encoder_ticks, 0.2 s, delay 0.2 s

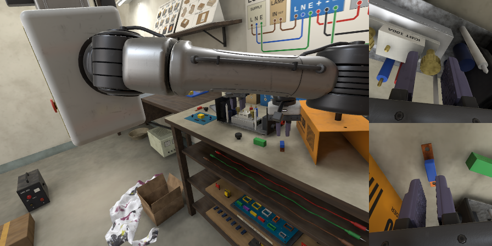R joints 74 49 -90 100 77 -79 19, 519 -260 62, 0 0 -100, -55 84 0, 16. L joints 75 10 -85 71 75 -87 76, 588 1 89, 0 0 -100, -26 97 0, 32. Torso joints 320. Base. Camera -73 -613 395, 47 80 -37, 82 -55 -16
2886,2601,1020,3182,2926,1145,2267,16,2903,2165,1080,2860,2905,1054,2909,32,320,0,0,2048

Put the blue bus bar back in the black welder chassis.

2885,2601,1020,3182,2926,1146,2268,16,2870,2161,1134,2861,2859,1021,3517,32,320,0,0,2048
